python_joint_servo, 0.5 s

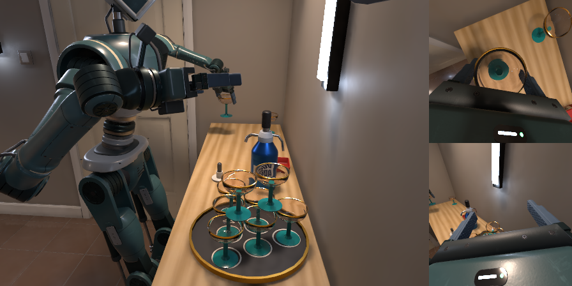R joints -7 58 45 108 -55 66 -59, 418 -396 481, 68 73 -7, 71 -64 28, 110. L joints 74 113 -94 112 -117 60 71, 277 627 198, 20 39 -90, 87 -49 -2, 89. Torso joints 484. Base. Camera 531 -945 588, -19 91 -37, 98 20 -1
right.servo_j([-0.126, 1.021, 0.790, 1.881, -0.952, 1.155, -1.021])
right.gripper.move(0.110)
left.servo_j([1.290, 1.966, -1.633, 1.953, -2.050, 1.054, 1.232])
left.gripper.move(0.089)
torso.move(0.484)
base.move(0.000, 0.000, 0.000)

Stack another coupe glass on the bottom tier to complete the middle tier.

right.servo_j([-0.126, 1.021, 0.791, 1.881, -0.951, 1.156, -1.020])
left.servo_j([1.301, 1.889, -1.524, 2.262, -2.083, 1.202, 1.261])
left.gripper.move(0.085)
